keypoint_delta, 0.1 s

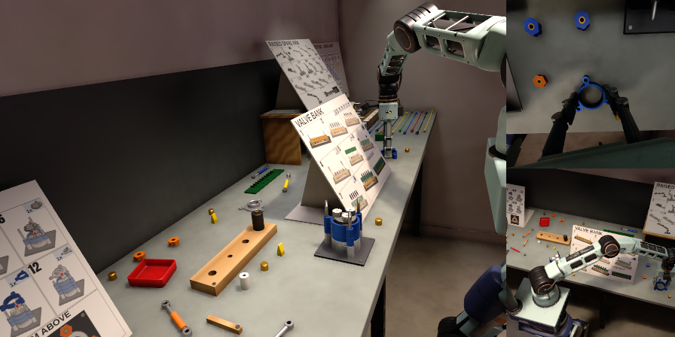R 466 385 1214, 0 100 0, 30 0 95, 58. Base. Camera 411, -4 31 95, 99 12 0

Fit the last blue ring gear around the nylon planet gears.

R500497500503499509497499491 B500500500
